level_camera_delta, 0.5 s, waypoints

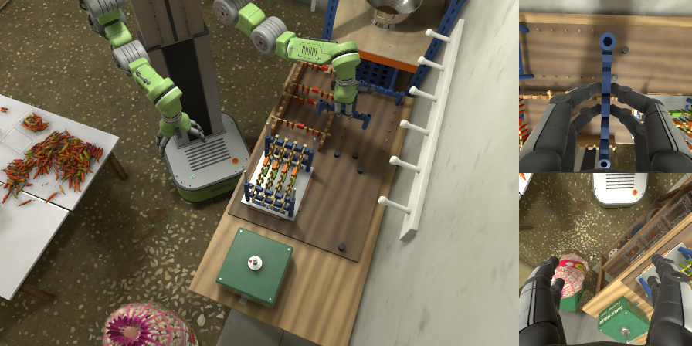R -267 1118 689, 0 100 0, 92 0 38, 126, tips 18 -74 147, 18 74 147, -18 74 147, -18 -74 147. L 298 1120 816, 20 98 -7, -37 1 -93, 6, tips 18 12 146, 18 -11 146, -18 -11 146, -18 11 146. Base. Camera 1373, -1 89 46, 100 1 0

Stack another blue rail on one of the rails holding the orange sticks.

R500500500500500500500 L359452361500500501494t500483492i500524487m500525487r500476487 B500500500
